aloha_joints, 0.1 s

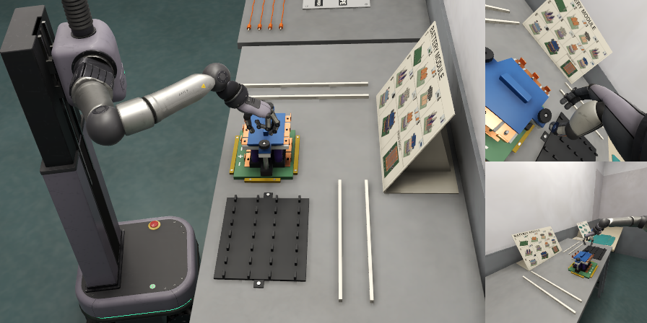R joints 144 74 42 114 -105 -64 52, 500 -291 168, 0 0 -100, 98 -19 0, 36, tips 13 15 104, 20 63 105, 5 64 106, -8 34 56. Torso joints 757. Base. Camera 451 -1626 1263, -1 74 -67, 99 -8 -9
[2.506, 1.289, 0.729, 1.983, -1.828, -1.110, 0.903, 0.44, 0.013, 0.015, 0.104, 0.020, 0.063, 0.105, 0.005, 0.064, 0.106, -0.008, 0.034, 0.056, 0.757, 0.000, 0.000, 0.000]

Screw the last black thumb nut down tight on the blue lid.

[2.511, 1.336, 0.736, 1.942, -1.701, -1.029, 0.588, 0.45, 0.013, 0.015, 0.104, 0.020, 0.064, 0.105, 0.005, 0.064, 0.105, -0.008, 0.033, 0.055, 0.757, 0.000, 0.000, 0.001]
